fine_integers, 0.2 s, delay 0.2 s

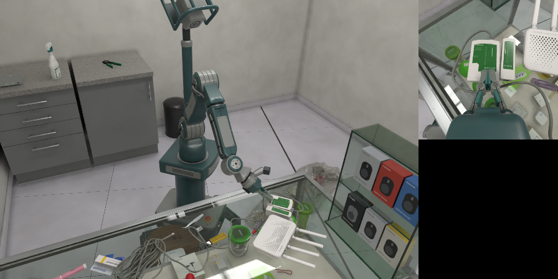R 485 -341 43, 79 3 -62, 5 -100 1, 0. Base. Camera 587 -1352 937, -28 80 -53, 94 33 0
48472,-34070,4344,-28133,-741,-13723,0,0,0,0

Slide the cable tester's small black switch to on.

48373,-34805,3891,-28153,-726,-13625,0,-6,12,0
